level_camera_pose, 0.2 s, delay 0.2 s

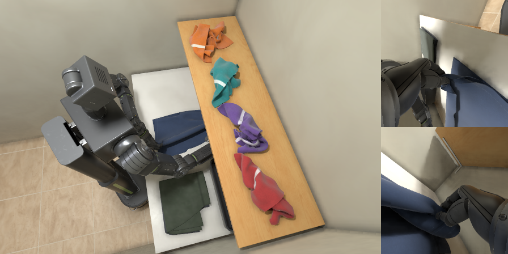R 245 1187 565, 6 77 63, 7 -64 77, 0, tips 15 25 104, 18 39 104, 3 36 104, -10 38 102, -24 40 92. L -121 1172 396, 61 74 28, -20 -20 96, 0, tips 15 -46 103, 16 -59 105, 3 -54 105, -10 -50 103, -24 -52 92. Base. Camera 1256, 6 92 40, 100 -6 0
R561797391506577563507436577000t500500500i500500500m500500500r500500500l500500500 L470793349561574528480480596000t500500500i500500500m500500500r500500500l500500500 B500500500

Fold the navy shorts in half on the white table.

R563802389505584554508446584000t503538478i496478486m502491494l500501500 L470801347548583528483478596000t504466474i501524492m500512494
